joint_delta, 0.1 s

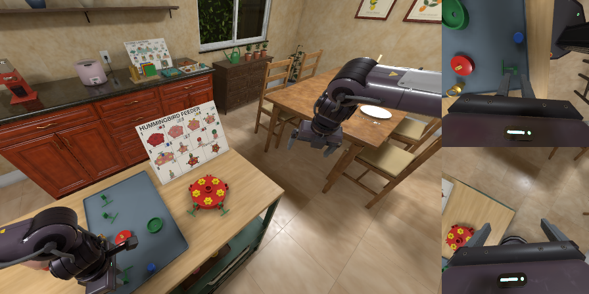R joints 134 52 -132 100 -73 9 155, 549 -340 283, 27 -11 -96, -39 -92 -1, 110. L joints 100 81 -129 136 -68 -19 -107, 271 286 70, 0 0 -100, -93 -37 0, 22. Torso joints 780. Base. Camera 139 -6 679, 75 -5 -66, -7 -100 0

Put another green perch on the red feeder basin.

L499496500499502500502500
